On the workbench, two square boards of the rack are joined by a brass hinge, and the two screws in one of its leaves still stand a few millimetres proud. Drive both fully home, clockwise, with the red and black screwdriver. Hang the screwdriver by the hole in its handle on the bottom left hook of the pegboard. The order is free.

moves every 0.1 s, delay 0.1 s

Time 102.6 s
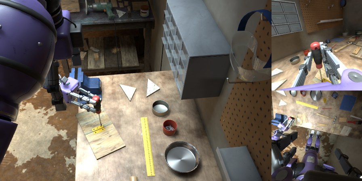C547 R458604353500600500512500401128e439582281 L453714434591510461461496408030e321675469

L498500496499470499500
L499500496500471500500e483575419
L500500496500470500500e498567415
L501501496499469500500e512558412
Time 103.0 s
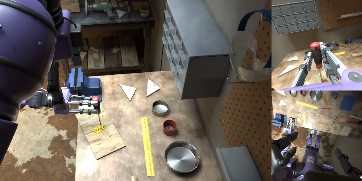C547 R458604353500600500512500401128e439582281 L452715433599510505506496400030e307707439

L502501496499472499500e521545419
L502502497500484499500e515524451
L500506498500495501500
L500505500499500501500
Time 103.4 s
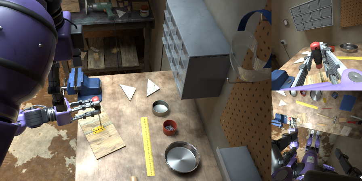C547 R459605352500600500512500401128e439582281 L452715431592510537538495408030e313726408

L499506501499504502500
L498506502499515502500
L497506504500525502500
L498507506500530502500e487440589
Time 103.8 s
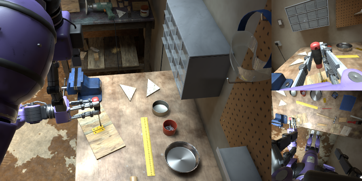C547 R458604352500600500512500401128e439582281 L452716432597510523524495403030e310722417

L499507507500532503500e502431587
L501506507501532503500
L502506507502531503500
L503506506502532504500
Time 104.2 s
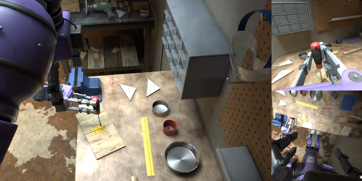C547 R458605352500600500512500401128e440583281 L452716434596508475475495403030e309695453

L503507505502533503500
L503507505502533502500
L503507505502534502500
L504507505503534502500
